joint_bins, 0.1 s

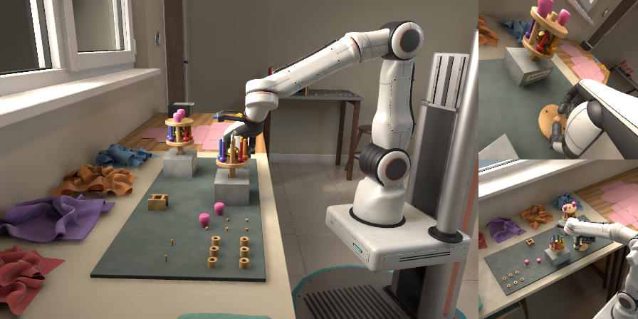R joints 1 -5 121 -62 75 78, 495 -136 24, 0 0 -100, 14 -99 0, 11, tips 24 44 154, 25 90 156, 9 61 106, -14 57 94, -30 55 85. Torso joints 244. Base. Camera 745 937 410, -23 -93 -30, -97 23 1

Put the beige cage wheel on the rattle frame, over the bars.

128 128 128 128 128 128 19 128 128 128 128 128 128 128 128 128 128 128 128 128 128 128 128 128 128 128
